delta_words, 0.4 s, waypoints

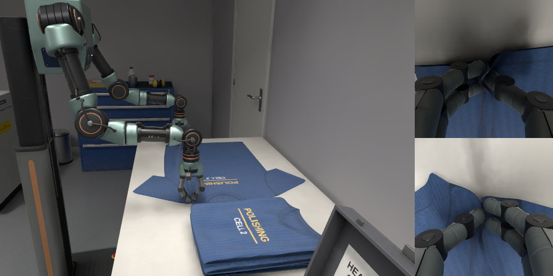R -49 541 969, 1 100 0, -100 1 2, 0, tips 0 -8 146, 12 8 147, -12 8 147. L -143 541 1582, 0 100 0, 100 0 -2, 0, tips 0 8 146, 12 -6 146, -12 -6 147. Base. Camera 559, 1 31 95, 100 -2 0

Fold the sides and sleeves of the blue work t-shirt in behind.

R right 3 up 22 near 1 tipaway 0t500530481i500476487m500477488 L right 1 up 22 away 1 tipaway 0t500471482i500522488m500523488
